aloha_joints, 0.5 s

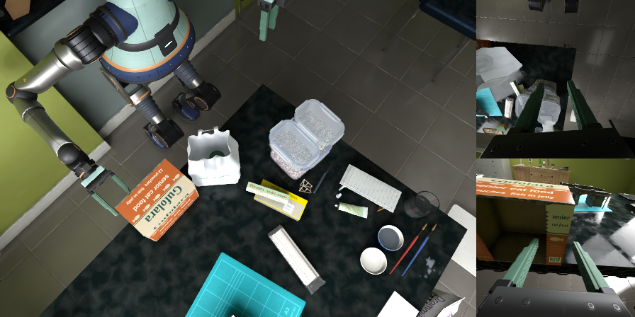R joints -50 51 45 115 -109 20 -8, 425 -511 831, 94 -2 -34, -2 -100 0, 64. L joints 141 7 -126 47 -35 103 -138, 490 105 1138, 6 -8 -100, -16 98 -9, 43. Torso joints 213. Camera 838 -451 1841, -22 28 -94, 76 64 1
[2.462, 0.125, -2.202, 0.822, -0.602, 1.794, -2.408, 0.54, -0.871, 0.896, 0.777, 2.010, -1.904, 0.343, -0.136, 0.80, 0.213]

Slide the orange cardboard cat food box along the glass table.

[2.461, 0.159, -2.197, 0.861, -0.615, 1.732, -2.335, 0.00, -0.639, 0.649, 0.834, 2.063, -1.861, 0.651, -0.368, 0.80, 0.213]
